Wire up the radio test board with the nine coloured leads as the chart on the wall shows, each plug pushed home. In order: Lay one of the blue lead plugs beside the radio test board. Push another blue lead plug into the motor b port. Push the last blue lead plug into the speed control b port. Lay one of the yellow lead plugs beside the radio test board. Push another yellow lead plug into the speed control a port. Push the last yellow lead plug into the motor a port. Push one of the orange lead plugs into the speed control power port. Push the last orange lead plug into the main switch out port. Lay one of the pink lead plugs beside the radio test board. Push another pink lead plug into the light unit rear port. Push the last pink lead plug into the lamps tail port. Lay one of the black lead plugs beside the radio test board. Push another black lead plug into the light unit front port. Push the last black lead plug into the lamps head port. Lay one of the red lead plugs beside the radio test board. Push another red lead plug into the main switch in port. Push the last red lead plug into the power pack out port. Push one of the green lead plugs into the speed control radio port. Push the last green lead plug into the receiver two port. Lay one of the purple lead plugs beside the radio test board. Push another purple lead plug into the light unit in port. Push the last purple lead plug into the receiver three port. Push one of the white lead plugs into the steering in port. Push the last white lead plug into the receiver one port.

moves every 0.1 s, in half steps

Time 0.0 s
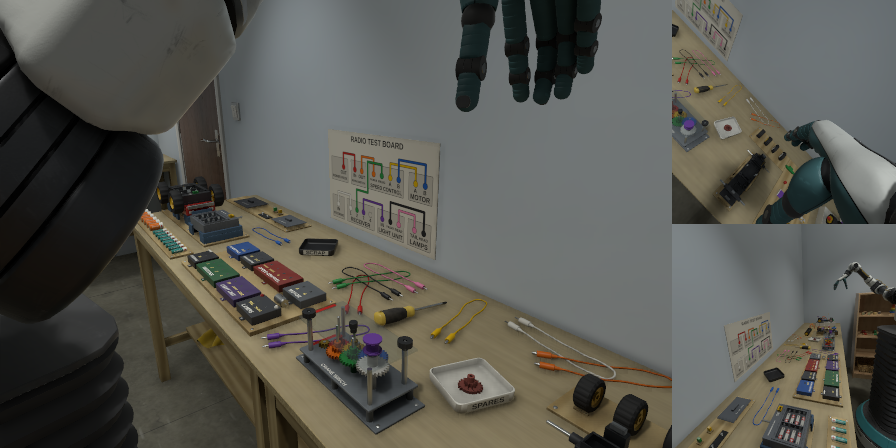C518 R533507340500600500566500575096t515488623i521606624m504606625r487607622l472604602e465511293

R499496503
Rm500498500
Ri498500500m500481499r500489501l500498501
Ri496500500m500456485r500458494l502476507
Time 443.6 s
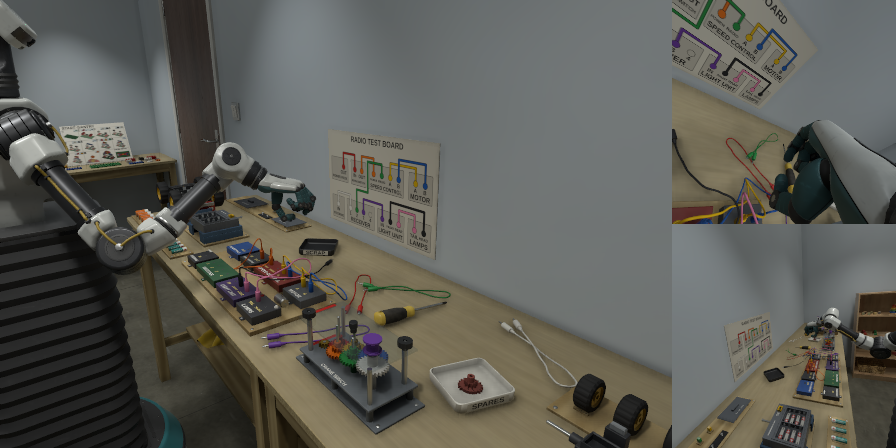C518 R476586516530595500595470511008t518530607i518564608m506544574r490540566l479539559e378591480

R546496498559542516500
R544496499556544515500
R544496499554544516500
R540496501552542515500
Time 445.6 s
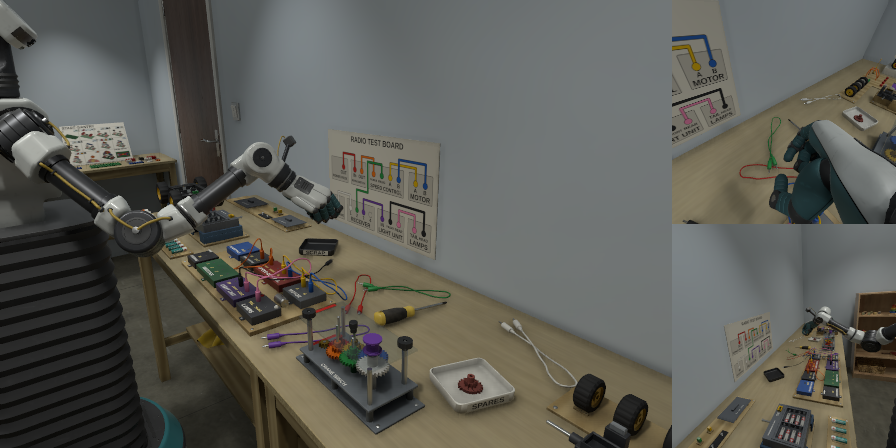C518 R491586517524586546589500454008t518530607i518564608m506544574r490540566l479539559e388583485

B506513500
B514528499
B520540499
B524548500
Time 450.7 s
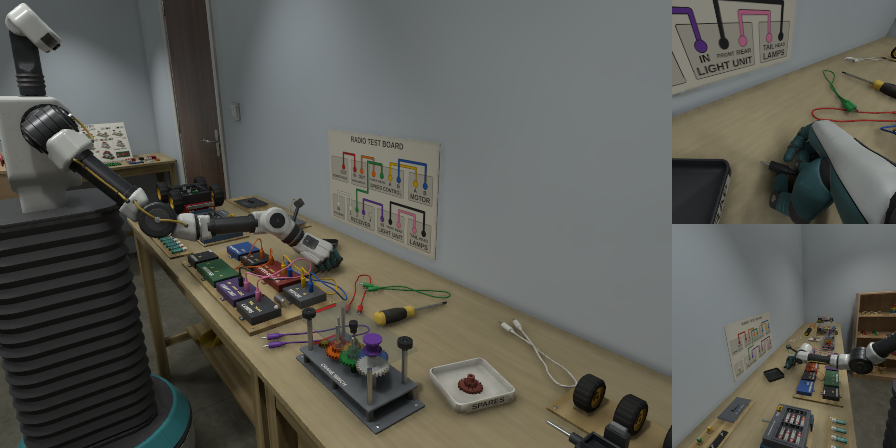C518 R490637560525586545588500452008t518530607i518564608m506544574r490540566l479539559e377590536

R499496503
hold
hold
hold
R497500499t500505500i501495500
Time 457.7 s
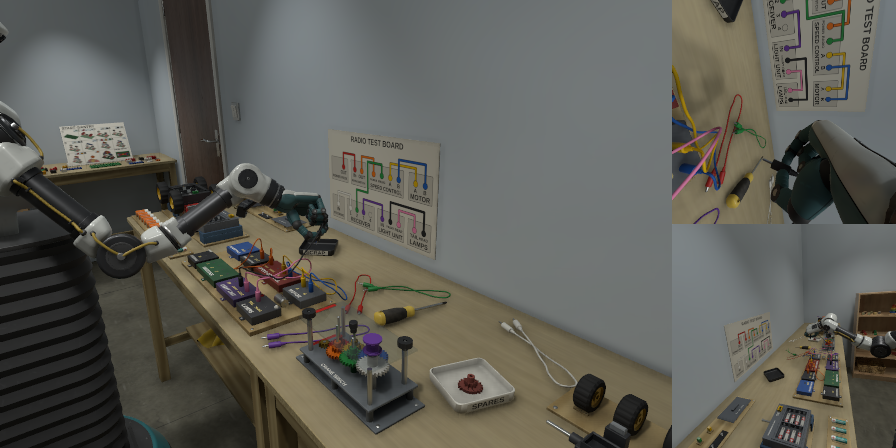C518 R489593501557572460562494578000t519535606i519556608m507545562r490543556l478542550e380592476

hold
hold
hold
hold
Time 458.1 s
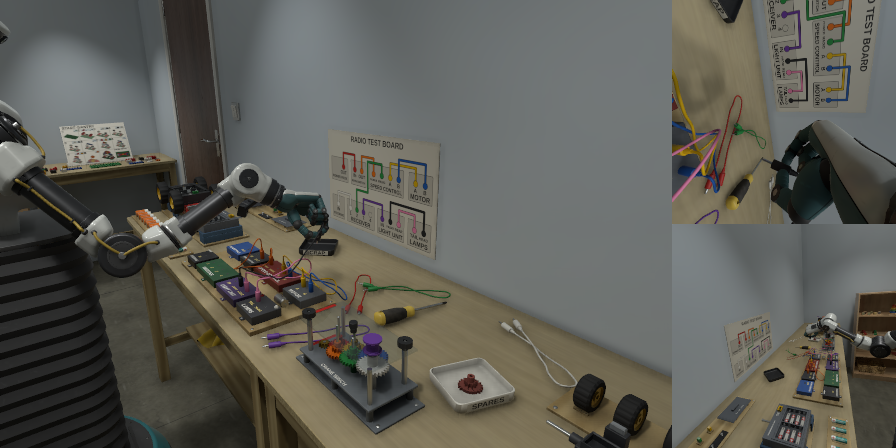C518 R489594502557572460562494578000t518535606i519556608m507545562r490543556l478542550e380592476

hold
R480496523500484500500
R460496550499468503500
R443496565499456503500
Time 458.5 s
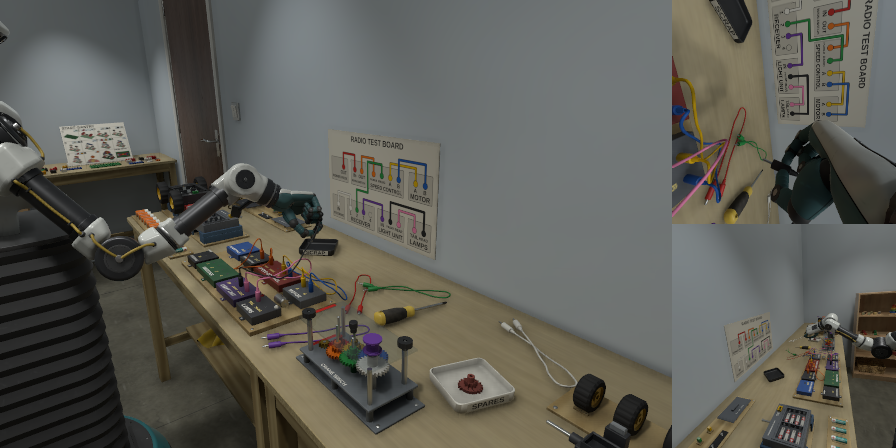C518 R486594506560572466554494584000t518535606i519556608m507545562r490543556l478542550e379593475

R435496564501454502500t501514493i503486491
R440498542501466502500t501516491i503484489l500500501
R446500512499482503500t502518489i504482487
R445502473497502504500t502521487i504480485
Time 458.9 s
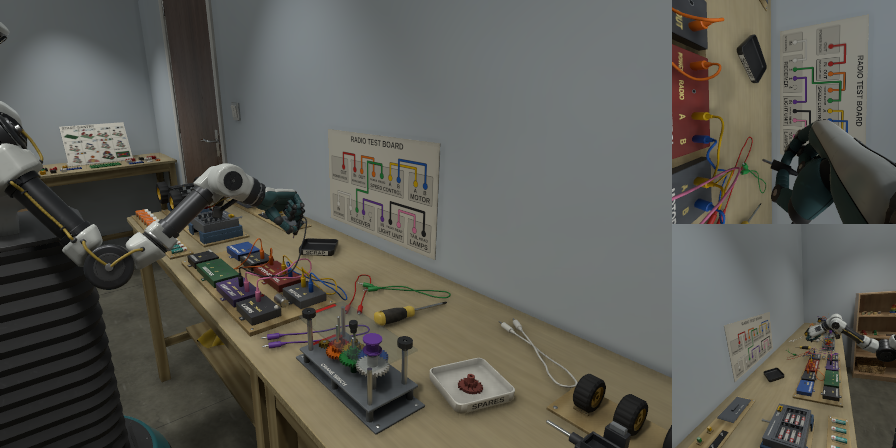C518 R473594514566573480533495594000t518536606i519556608m507545562r489543556l478542551e374596472

R439502443497518504500t502517490i503483488r500501499l500500499
R441502424497528504500t501512494i502487492
R449504416498530501500t502515492i503485490
R452510403499530498500t502517490i503483488l501500500
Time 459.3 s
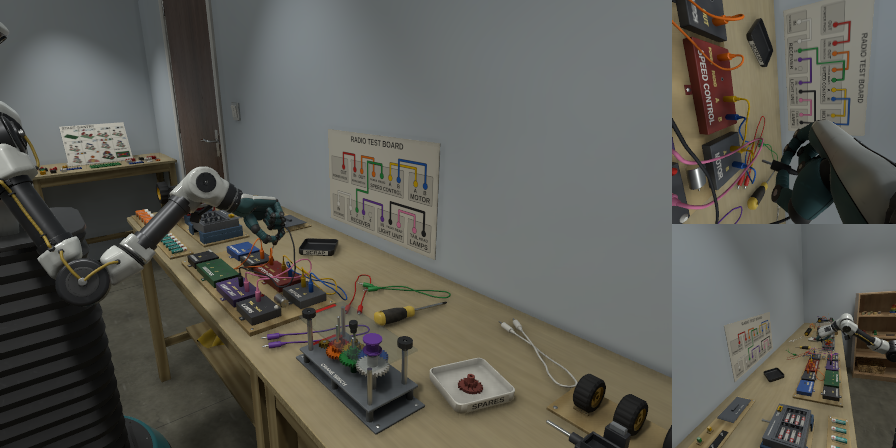C518 R462595498560573468550497587000t518536606i519556608m507545562r490543555l477542550e367600458

R451520397500530496500t502520488i503481486
R456534408502524495500t503522486i505479484l501500501
R464546429504516494500t504524484i506478482
R477552458502508495500t503522485i505479483
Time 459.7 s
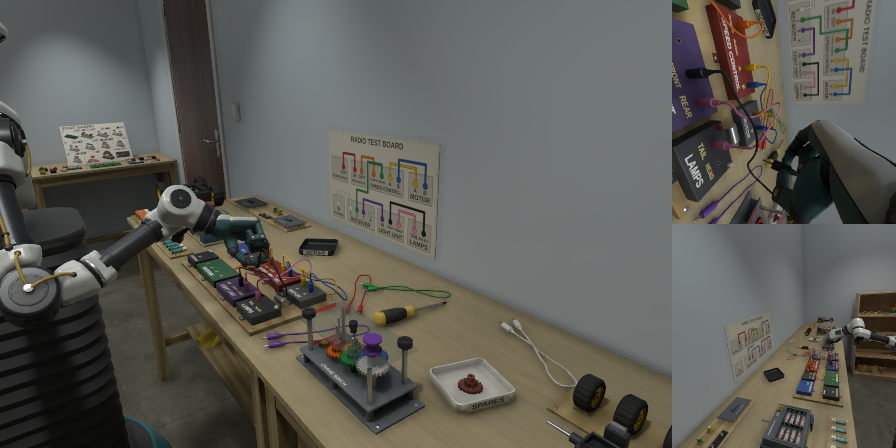C518 R454603480558572461561494579000t518536606i519556608m507545562r490544555l478542551e358594432

R489556481501504497500t502518489i504482487l500501499
R503566496t502514492i503486490m500501499r500501498
R511572499498500501500t501511495i502488493r500500499
R513552500
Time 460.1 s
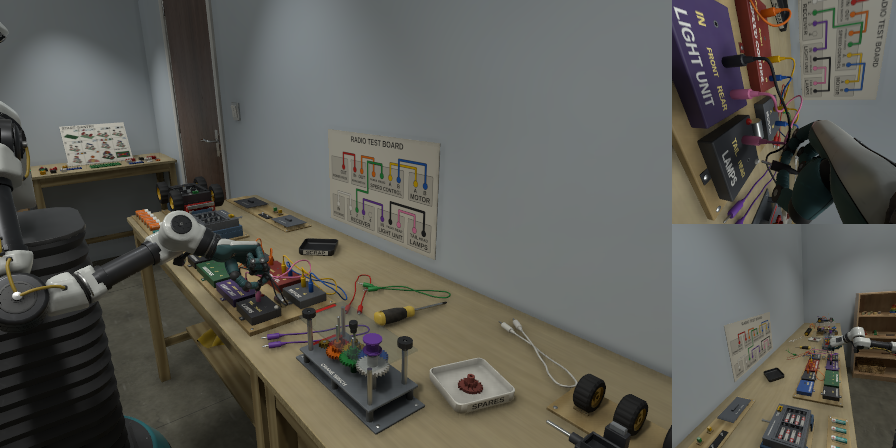C518 R455615479558571460562493578001t518536606i521556608m507546561r490544555l478543550e351597432

R513524498m500499501r500500501l501499501
R515504499t503513493r500500501
R519500498
R514498498
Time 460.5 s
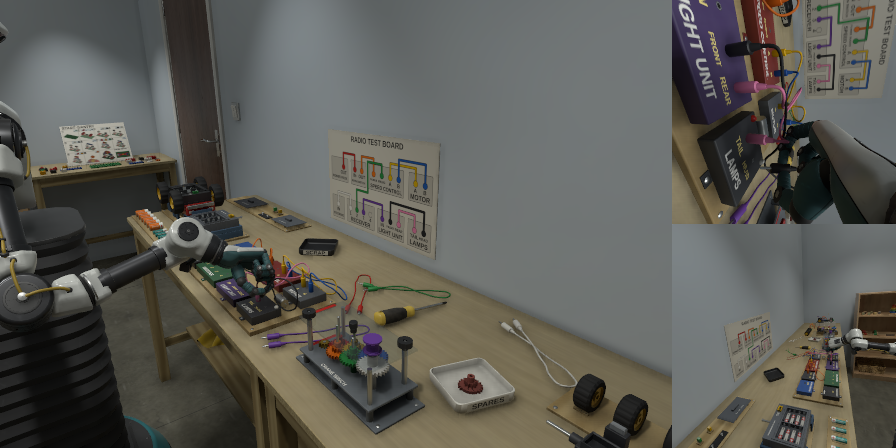C518 R458619478558571460562494578000t515535607i524555608m507545562r490544556l478542550e352598434

hold
hold
hold
R499496503
hold
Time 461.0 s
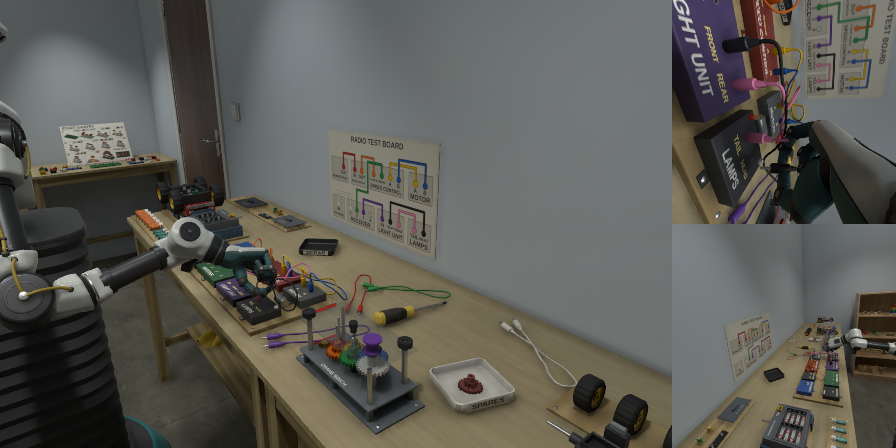C518 R459619478558571460562494578000t515535607i524555608m507545562r490544556l478542550e353598434

hold
hold
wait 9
R503510507502500504500
R508520512503500505500
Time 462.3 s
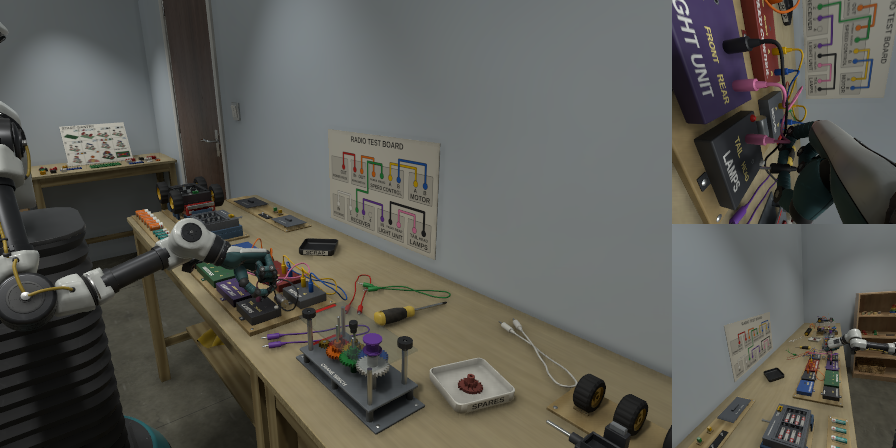C518 R460620479557572461562494578000t515535607i524555608m507545562r490544556l478542550e353598435

R505520511503502505500
R503510505
R499504503
hold
